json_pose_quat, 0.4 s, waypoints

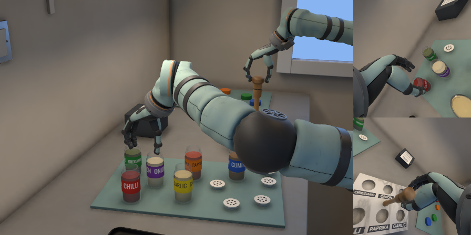R 622 -255 198, 0 -1 -100, 99 12 -1, 38, tips 12 14 105, 20 64 105, 6 65 106. L 697 240 138, 0 0 -100, -100 0 0, 55, tips 12 -5 104, 20 -73 106, 5 -73 105. Base. Camera 162 933 530, 51 -79 -35, -84 -54 -1
{"right": {"position": [0.622, -0.255, 0.198], "rotation": [0.002, 0.663, 0.749, -0.006], "gripper": 0.038, "thumb": [0.012, 0.014, 0.105], "index": [0.020, 0.064, 0.105], "middle": [0.006, 0.065, 0.106]}, "left": {"position": [0.697, 0.240, 0.138], "rotation": [0.000, -0.707, 0.707, -0.002], "gripper": 0.055, "thumb": [0.012, -0.005, 0.104], "index": [0.020, -0.073, 0.106], "middle": [0.005, -0.073, 0.105]}, "base": [0.000, 0.000, 0.000]}

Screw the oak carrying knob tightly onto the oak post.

{"right": {"position": [0.623, -0.256, 0.197], "rotation": [0.000, 0.273, 0.962, -0.003], "gripper": 0.039, "thumb": [0.013, 0.014, 0.105], "index": [0.020, 0.065, 0.105]}, "left": {"index": [0.020, -0.073, 0.105], "middle": [0.005, -0.074, 0.105]}}
